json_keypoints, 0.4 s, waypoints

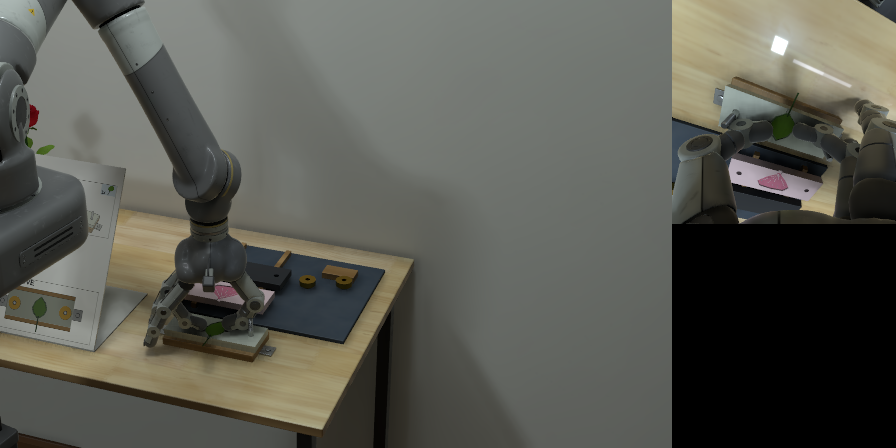R 437 -74 790, 0 0 -100, -50 87 0, 23, tips 0 -26 158, 30 100 174, 0 21 160, -30 100 173. Camera -827 -979 1801, 78 42 -47, 48 -88 2
{"arm": {"points": [436.7, -74.1, 910.0, 447.4, -93.3, 790.1, 426.0, -55.7, 790.0], "thumb": [0.0, -25.6, 157.6], "index": [30.3, 100.0, 173.8], "middle": [0.0, 20.9, 160.1], "ring": [-30.3, 99.8, 173.3]}}

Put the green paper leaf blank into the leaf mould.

{"arm": {"points": [436.8, -75.6, 911.5, 449.3, -97.3, 791.6, 424.7, -54.0, 791.5], "thumb": [0.0, -29.3, 157.8], "index": [30.3, 99.8, 173.9], "middle": [0.0, 23.0, 160.1], "ring": [-30.3, 99.9, 173.3]}}
